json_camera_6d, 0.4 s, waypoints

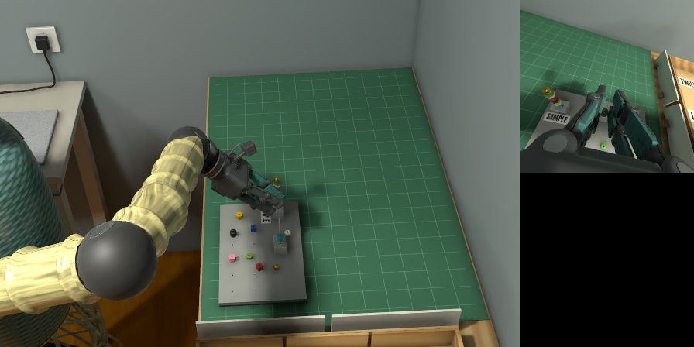R 25 60 1645, 75 49 45, 0 68 -74, 14. Camera 1315, -4 -74 -67
{"arm": {"position": [0.025, 0.060, 1.645], "rotation": [0.665, -0.549, -0.507, -0.002, 0.678, -0.735], "gripper": 0.014}}

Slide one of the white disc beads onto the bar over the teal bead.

{"arm": {"position": [0.039, 0.062, 1.643], "rotation": [0.663, -0.550, -0.508, 0.000, 0.678, -0.735], "gripper": 0.011}}
